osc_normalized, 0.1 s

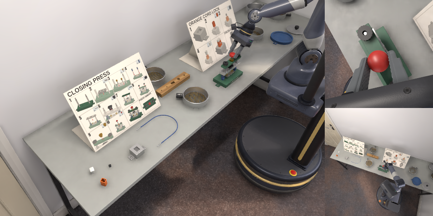R 350 292 164, 11 42 -90, 97 -25 1, 32. Base. Camera -298 1497 1060, 50 -51 -71, -71 -70 0

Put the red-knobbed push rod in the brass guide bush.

[-0.001, -0.002, -0.002, 0.000, 0.000, 0.000, 0.52, 0.000, 0.000, 0.000]
